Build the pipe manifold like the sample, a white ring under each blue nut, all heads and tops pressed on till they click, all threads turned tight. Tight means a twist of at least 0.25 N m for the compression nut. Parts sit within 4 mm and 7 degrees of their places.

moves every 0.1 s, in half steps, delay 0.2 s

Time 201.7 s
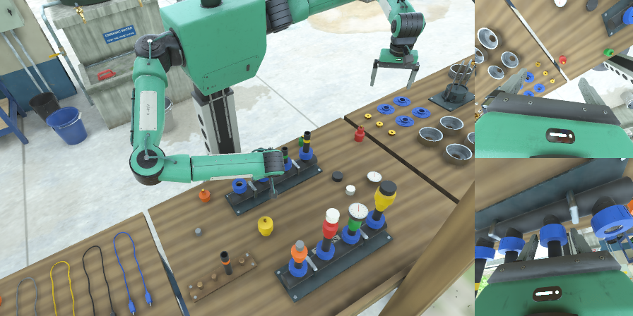C546 R500724440484584552405500470068e418659399 L620669485500600500404500530108e619611579

R497392502
R498378501
R496380498497498499497
R487402477494496499500e491446487
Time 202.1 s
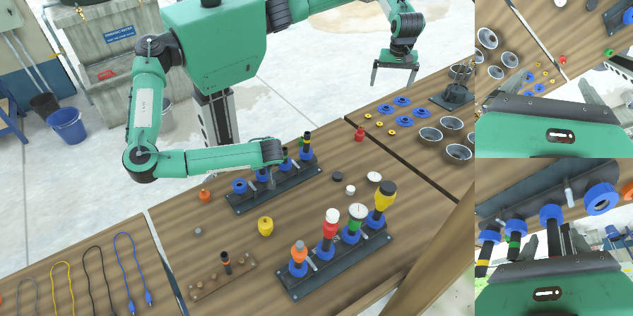C546 R500709439485584553404500473068e416652397 L620669485500600500404500530108e619611579

R477432453492494498494e480450489
R464470420488492496500e464464493
R455500392483490492495e454474497
R450522379480488492500
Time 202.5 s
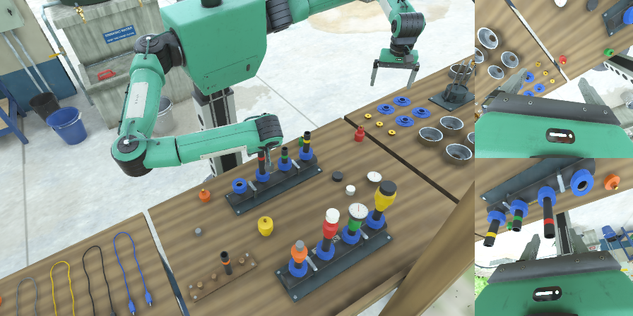C546 R498688434485586549404500471060e413640394 L620669486500600500404500530108e619611579

R449530380477486491494
R450534381474484491500
R452536380473484489496
R450536379473484489500
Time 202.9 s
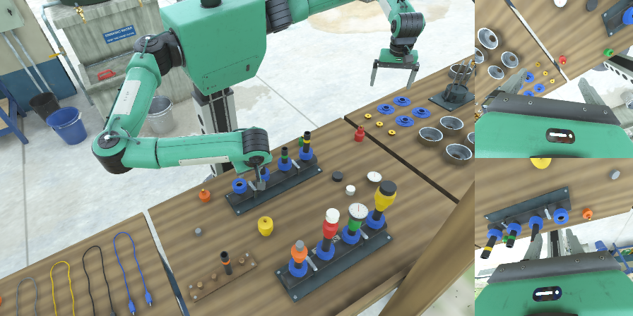C546 R488691410487593535407501463049e402636394 L620669485500600500404500530108e619611579

R449536377475486488500
R452534378477486487500
R453534379478486489500
R455536385480488489500
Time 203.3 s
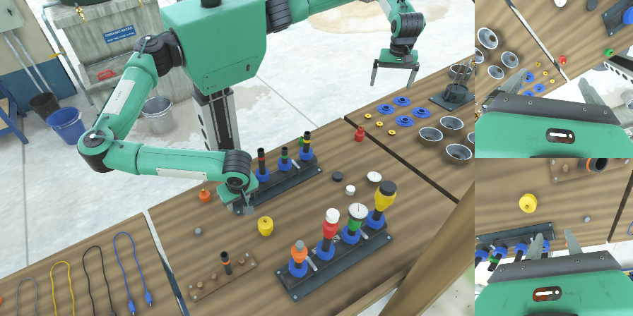C546 R479699384492598517412500453045e392636396 L620669485500600500404500530108e619611579

R459538397484490491500
R471538430488494494500
R485536464492496496500
R494522487
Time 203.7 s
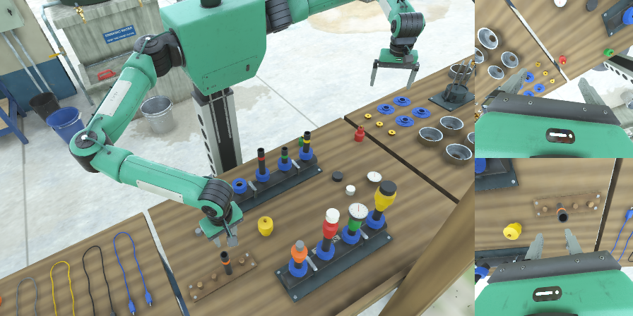C546 R470707360498600503416500446045e387638397 L620669485500600500404500530108e619611579

hold
R501500502
hold
R499502503
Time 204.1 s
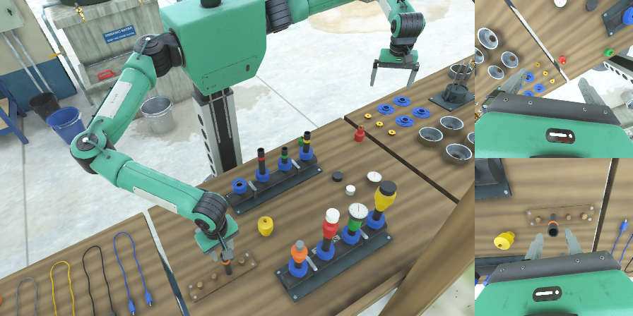C546 R468712355500600500417500444045e386640398 L620669485500600500404500530108e619611579

R499518503
R501534502
R501542502
R498540501e512510499
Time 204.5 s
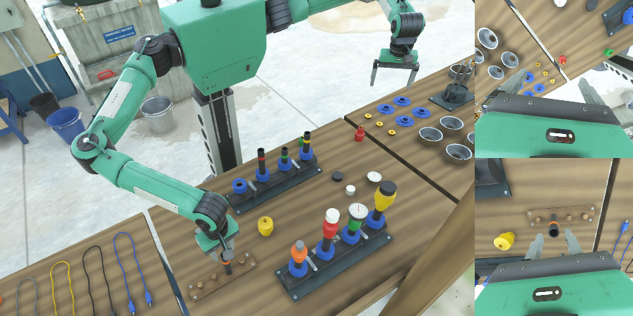C546 R468712355500600500417500444045e386640398 L620669485500600500404500530108e619611579

R497526502e509506499
hold
hold
R498498501500500500474
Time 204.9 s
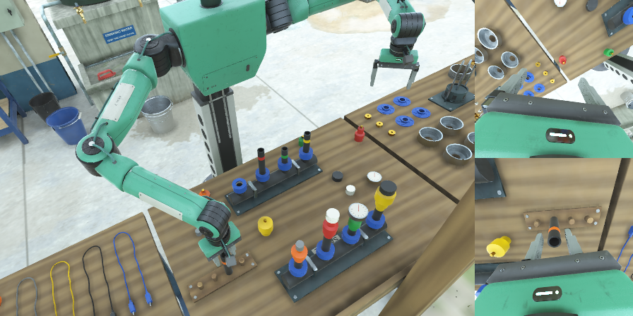C546 R468721355500600500417500444045e388643398 L620669485500600500404500530108e619611579

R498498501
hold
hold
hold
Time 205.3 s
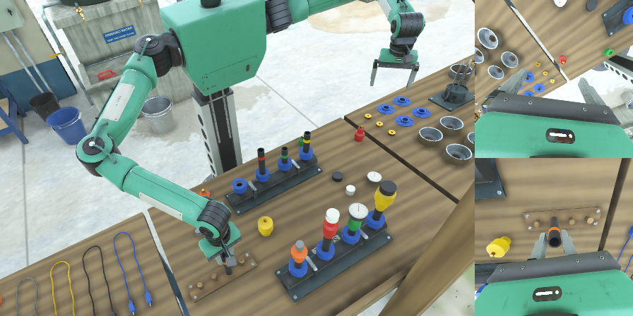C546 R468722355500600500417500444024e388643398 L620669485500600500404500530108e619611579

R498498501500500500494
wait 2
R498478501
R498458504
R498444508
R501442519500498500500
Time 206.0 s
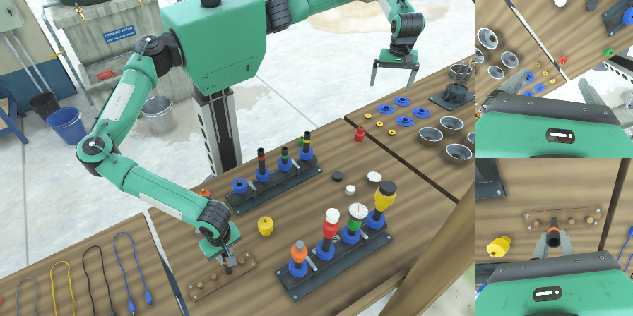C546 R468721355500600500417500444024e388642398 L620669485500600500404500530108e619611579

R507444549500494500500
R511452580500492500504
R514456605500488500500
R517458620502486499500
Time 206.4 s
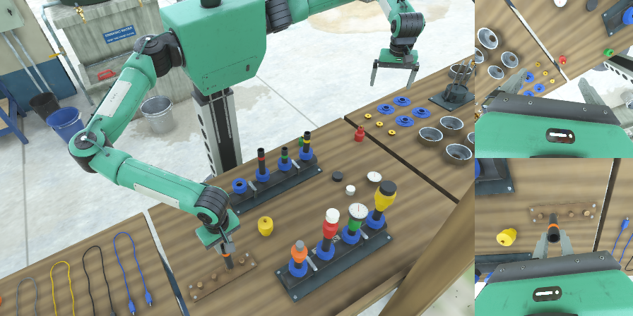C546 R469709360500600500418500442024e385638398 L620669485500600500404500530108e619611579

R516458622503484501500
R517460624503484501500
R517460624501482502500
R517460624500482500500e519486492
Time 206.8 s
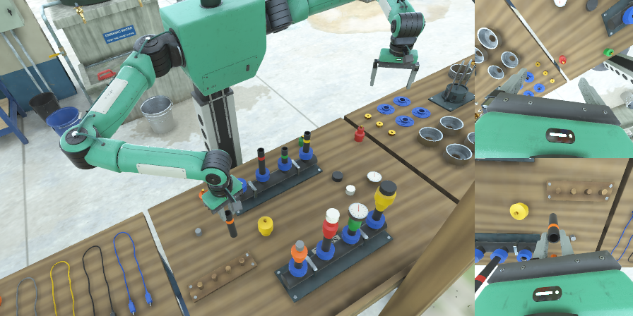C546 R472699383500600499424500435024e381635399 L620669485500600500404500530108e619611579

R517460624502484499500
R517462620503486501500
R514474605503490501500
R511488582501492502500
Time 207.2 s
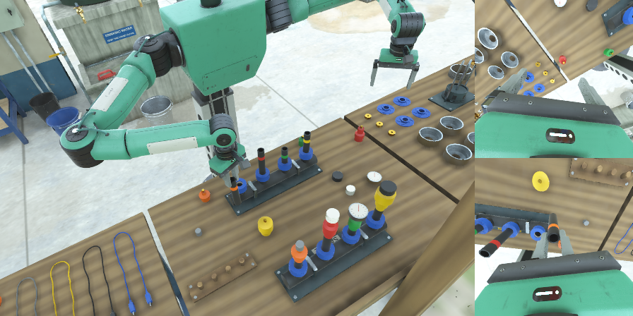C546 R476691409500600499433499426024e383633398 L620669485500600500404500530108e619611579

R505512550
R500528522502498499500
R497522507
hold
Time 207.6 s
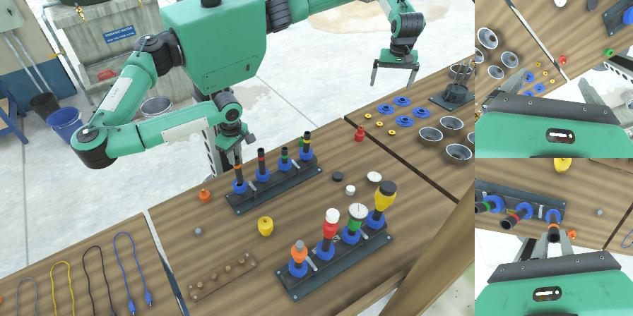C546 R479688425500600499437499422024e391633396 L620669485500600500404500530108e619611578

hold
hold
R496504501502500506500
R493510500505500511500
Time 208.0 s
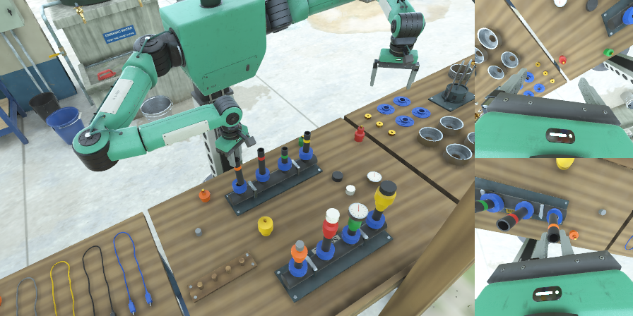C546 R479691427500600500437500422024e391635396 L620669485500600500404500530108e619611579

R494514499
R497516499499500503500
R496512501
hold
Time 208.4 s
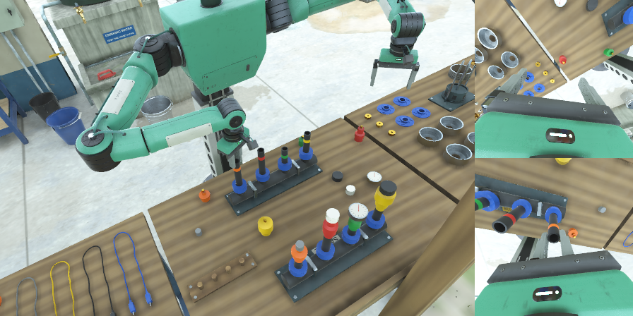C546 R478693426495600502437499422024e393636395 L620669485500600500404500530108e619611579

hold
hold
R498512501
R498526501
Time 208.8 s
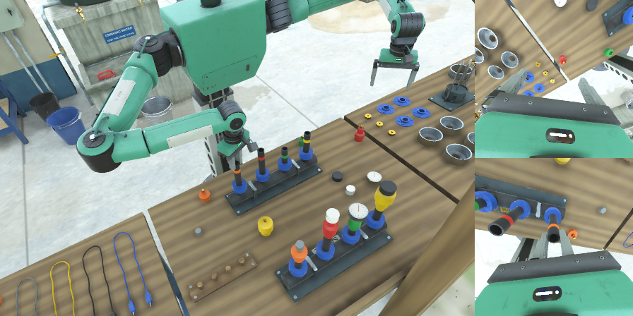C546 R478695426495600502438498422024e393636396 L620669485500600500404500530108e619611579

R498532501
R496530501
R496524501
R497518499
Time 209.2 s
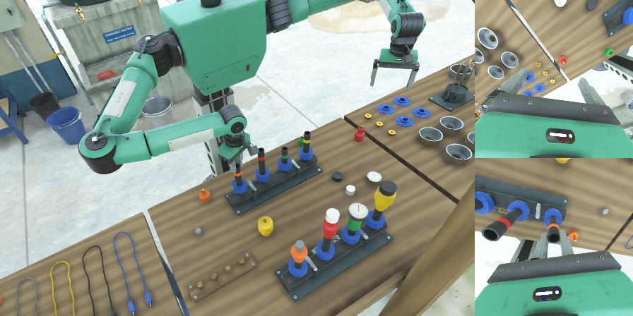C546 R478700426495600502438498422024e393639396 L620669485500600500404500530108e619611579

R498508501
hold
hold
hold
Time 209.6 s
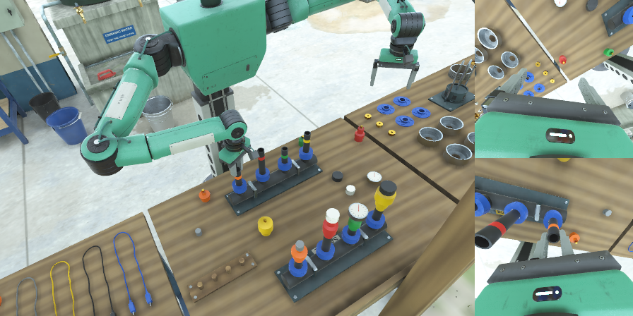C546 R478703426495600502437498422024e393641396 L620669485500600500404500530108e619611579

R496502501500500500540
R497502502500500500540
R498502501500500500540
R498498501
hold
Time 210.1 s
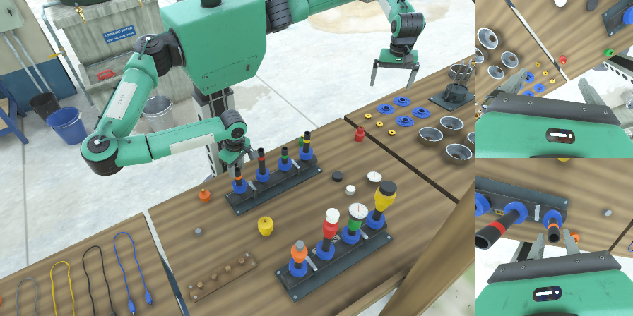C546 R478704426495600502437498422049e393641396 L620669485500600500404500530108e619611579

hold
R496504501505500504500
R496516501511500509500
R497526502520500518500e528506495
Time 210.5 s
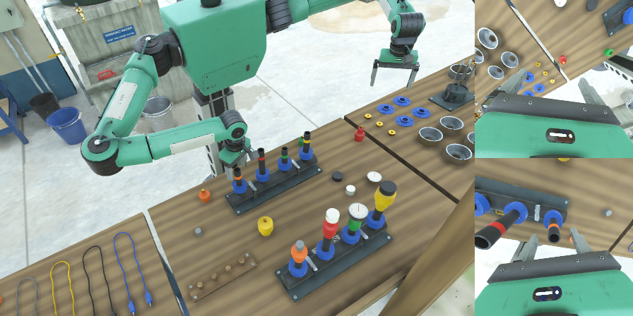C546 R478704426495600502437498422068e393641396 L620669485500600500404500530108e619611579

R497532502524500527500
R497534502525500533500
R495536503527500535500
R496538501527502532500
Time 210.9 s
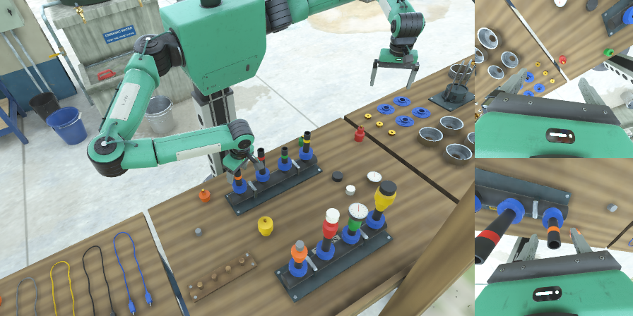C546 R478709427482597514438500422068e398642396 L620669485500600500404500530108e619611579

R496546501521502527500
R494550502514500517500
R496544501
R496530501501500502494
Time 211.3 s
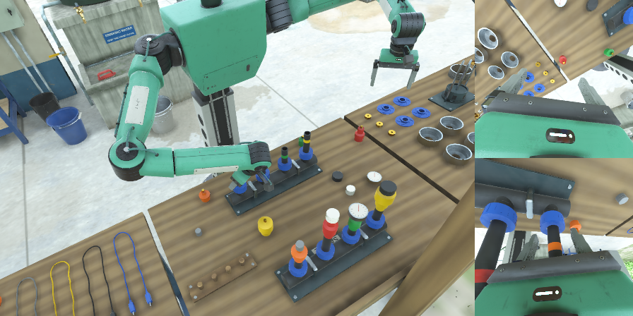C546 R478718427460586532437500422068e410649396 L620669485500600500404500530108e619611579

R497514499
hold
hold
R498498501499500498485
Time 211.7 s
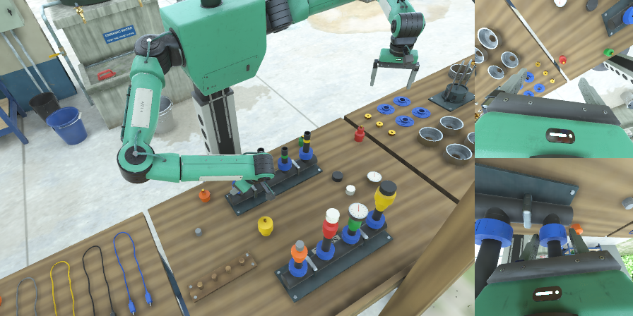C546 R477725427457583535438500422062e412653397 L620669485500600500404500530108e619611579

hold
hold
hold
R497498499500500500494
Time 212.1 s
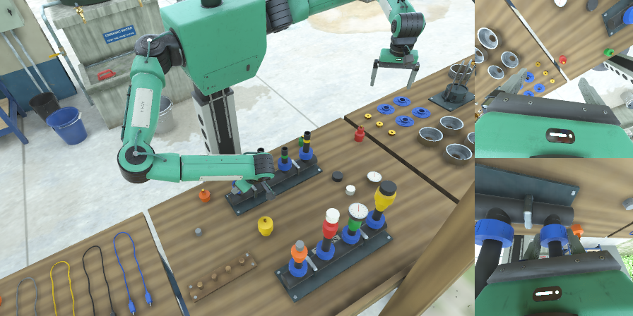C546 R478725427457584535438500422052e412653397 L620669485500600500404500530108e619611579

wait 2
R497498499498508501500
R497498499498518501500
R497498499500528500500
R497498499499534498500
R497498499499538498500
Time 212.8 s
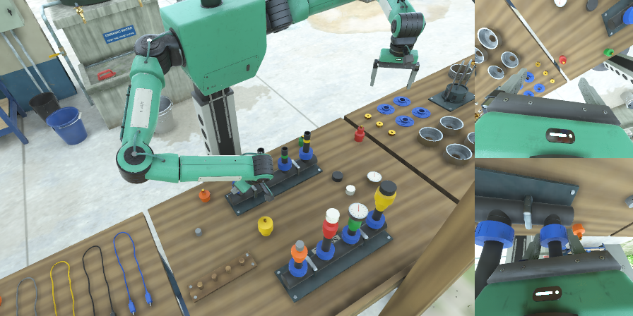C546 R478725427459583537433500426052e410653397 L620669485500600500404500530108e619611579

R497498499500538500500
R497498499500538500500
R497498499500538500500
R497498499499538498500
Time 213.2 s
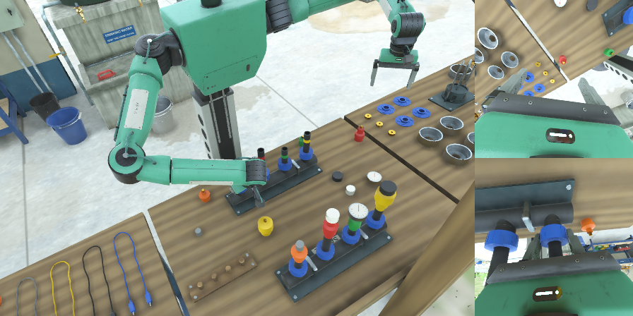C546 R478725427470583546416500446052e404654398 L620669485500600500404500530108e619611579

R497498499499536498500
R497498499500532500500
R497498499500528500500
R497498499499526498500
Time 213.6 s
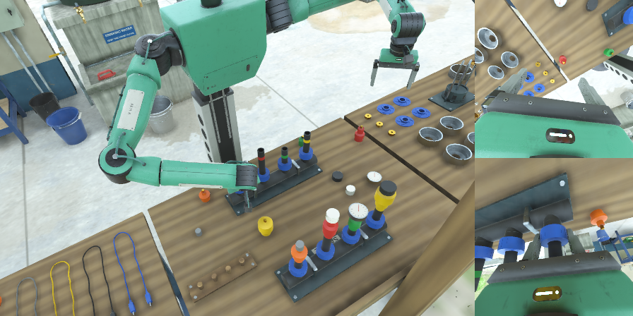C546 R478725428484583553404500471052e397655399 L620669485500600500404500530108e619611579

R497498499499522498500
R497498499500516500500e488494501
R497498499499512498500
hold
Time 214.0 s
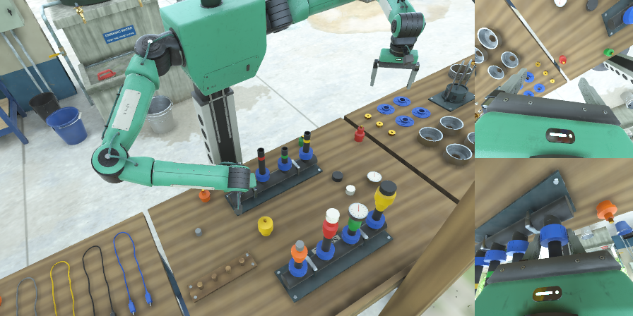C546 R478725428494583555401500489052e391655401 L620669485500600500404500530108e619611579

hold
R497498499500512500500
R497498499500518500500
R497498499500514500500
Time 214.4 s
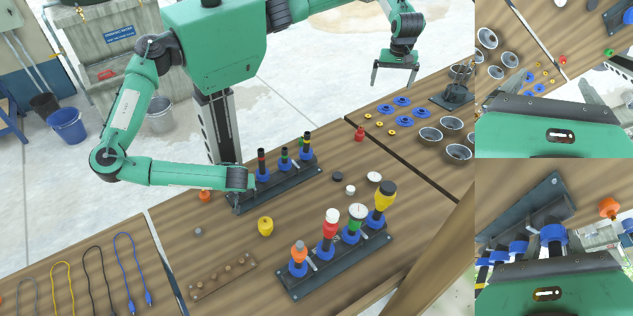C546 R478725428496584555400500493052e390655401 L620669485500600500404500530108e619611579

hold
R496498498500506500500
hold
R497498499500500500500
hold
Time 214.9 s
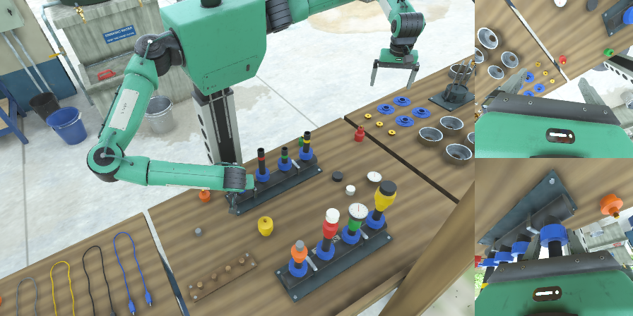C546 R479725428499584555400499500052e389655401 L620669485500600500404500530108e619611579

hold
hold
R496498501500500500516
hold
hold
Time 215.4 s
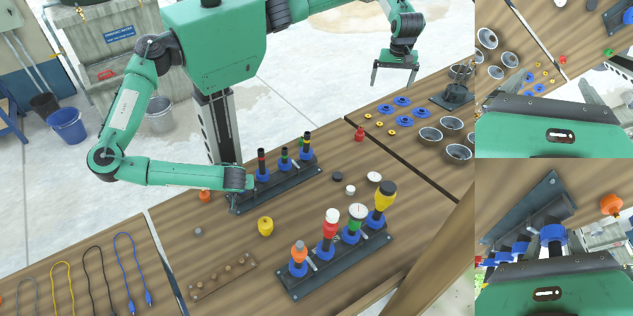C546 R479725428499584555400499500052e389655401 L620669485500600500404500530108e619611579

hold
R499500503
hold
hold
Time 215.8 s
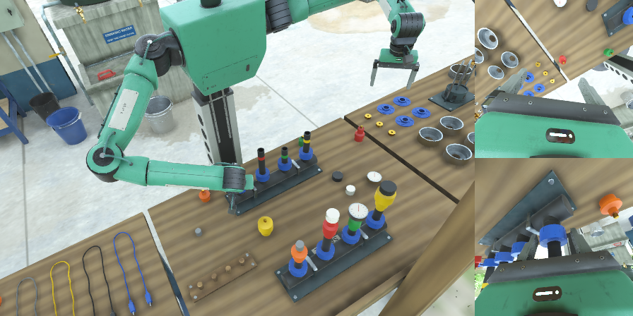C546 R478725427499584555400499500068e388655401 L620669485500600500404500530108e619611579

hold
R497474499499504498500
R497446499
R497412499500502500500
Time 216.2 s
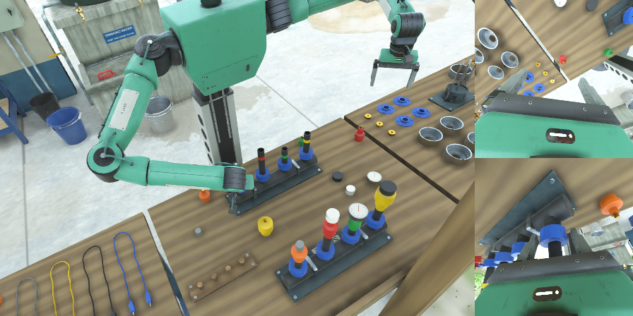C546 R478725428499584555400499500068e389655401 L620669485500600500404500530108e619611579

R497390502
R488388504493500500500
R472402505486500500500
R445440509478500500500e451450507
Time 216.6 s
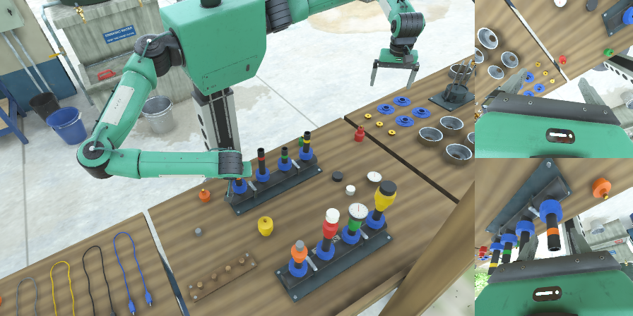C546 R478705427501584554400500502068e386648400 L620669485500600500404500530108e619611579

R423480512476498500497
R404522515471498500500
R396552515467498501500
R401574515462498502500
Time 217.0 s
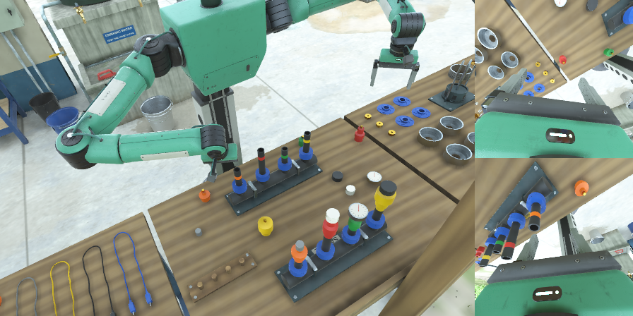C546 R466696429501592539400500501068e375638402 L620669485500600500404500530108e619611579

R413588511462498502500
R432600508467498501500
R453604503471498500500
R474586501478498500500
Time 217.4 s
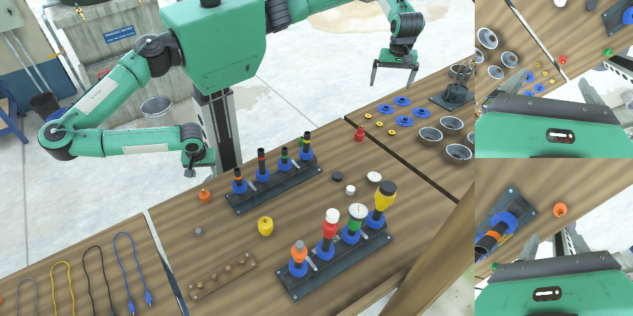C546 R446712431500599513400500500065e357639411 L620669485500600500404500530108e619611579

R488560501487498499500
R496530501
hold
hold
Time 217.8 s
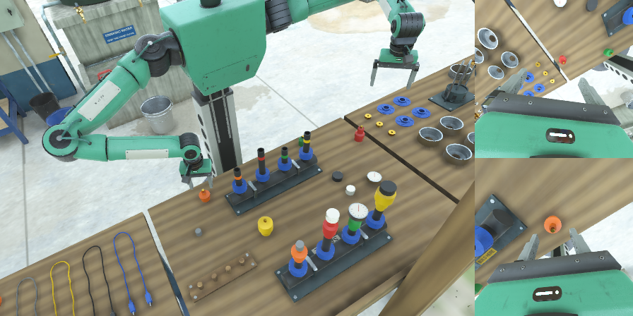C546 R442729432500600500400500499065e354645415 L620669485500600500404500530108e619611578

hold
R501514497
R504532495
R503544498e519516492
R500548500
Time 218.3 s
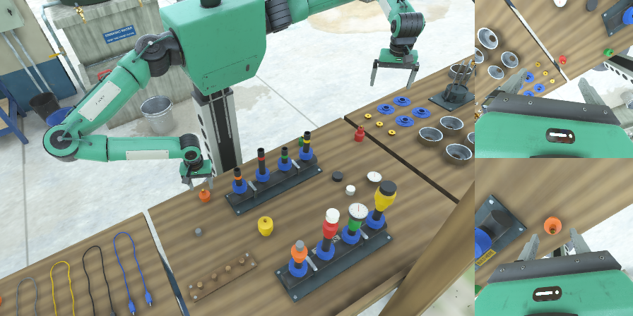C546 R442730431500600500400500499065e355646415 L620669485500600500404500530108e619611578

R498544501
R497538502
R498522501
hold
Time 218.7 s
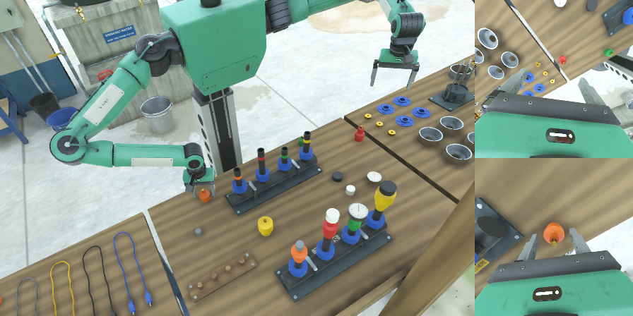C546 R442740431500600500400500499065e358650414 L620669485500600500404500530108e619611578

hold
R498498501498500501469
hold
R498498501500500500500
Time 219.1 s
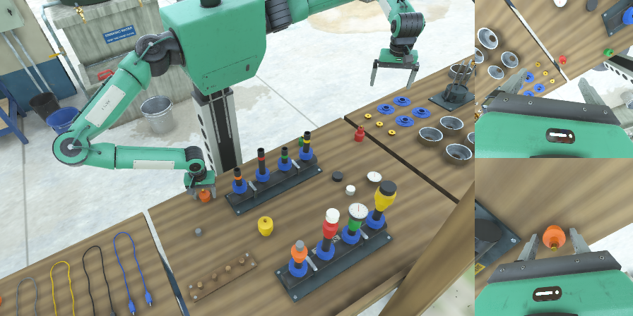C546 R442743431500600500400500499065e358651414 L620669485500600500404500530108e619611578

hold
hold
hold
R498476501
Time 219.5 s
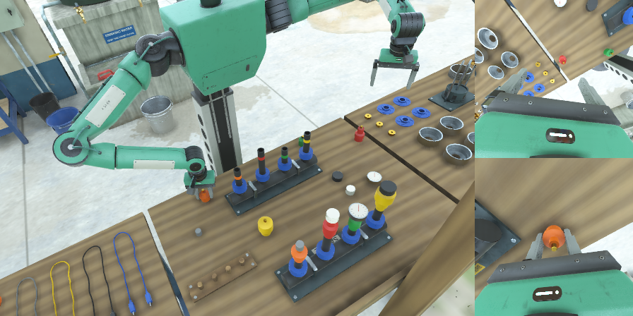C546 R442743431499600500400499499042e359651414 L620669485500600500404500530108e619611578

R503450501
R517418500
R533398499
R551386494e535468466
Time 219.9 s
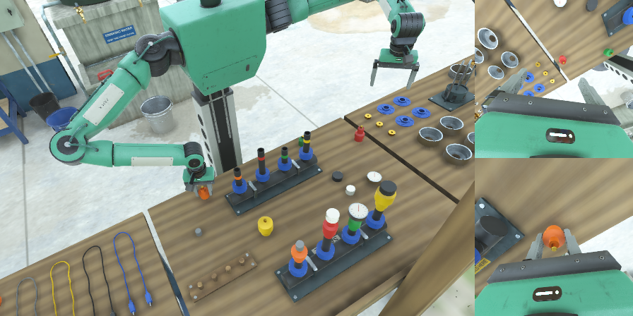C546 R443736430500600500400500499042e357649414 L620669485500600500404500530108e619611578

R565386492
R574390491
R576394491
R579394492
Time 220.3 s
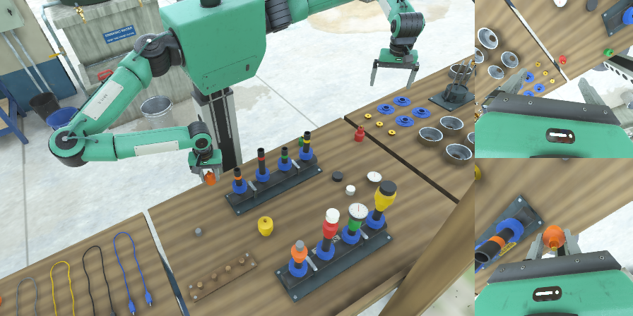C546 R455712429500600500400500499042e364643408 L620669485500600500404500530108e619610578

R578396493e587460457
R570412493
R558432492
R534476496
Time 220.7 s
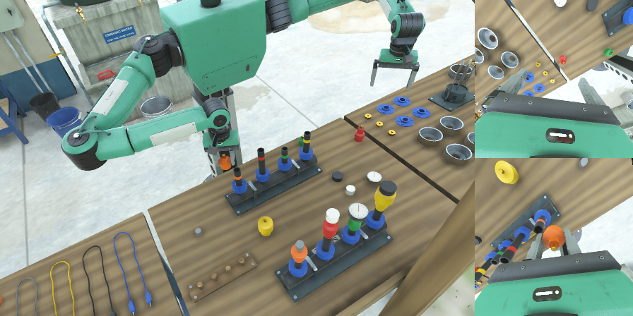C546 R471691427499600500400499499042e381637399 L620669485500600500404500530108e619611578

R514514500
R502522499
hold
hold
